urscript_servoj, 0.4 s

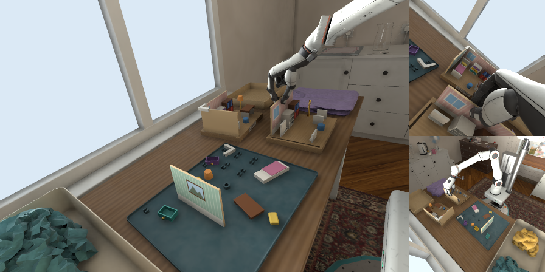R joints 41 11 102 27 46 -81, 583 -322 151, 6 -6 -100, 100 3 6, 1, tips 21 55 177, 33 77 178, 8 77 179, -15 61 79, -31 60 72. Torso joints 357. Base. Camera 267 529 486, 60 -65 -47, -78 -61 -14
servoj([0.7234, 0.1991, 1.7823, 0.4754, 0.8091, -1.4160])
rq_move(254)
set_thumb([0.021, 0.055, 0.177])
set_index([0.033, 0.077, 0.178])
set_middle([0.008, 0.077, 0.179])
set_ring([-0.015, 0.061, 0.079])
set_little([-0.031, 0.060, 0.072])
set_torso([0.357])
set_base([0.000, 0.000, 0.0000])

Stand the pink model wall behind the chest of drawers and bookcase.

servoj([0.7171, 0.1938, 1.7967, 0.4825, 0.7962, -1.4142])
rq_move(255)
set_thumb([0.021, 0.074, 0.171])
set_index([0.031, 0.069, 0.175])
set_middle([0.008, 0.068, 0.174])
set_little([-0.031, 0.059, 0.072])
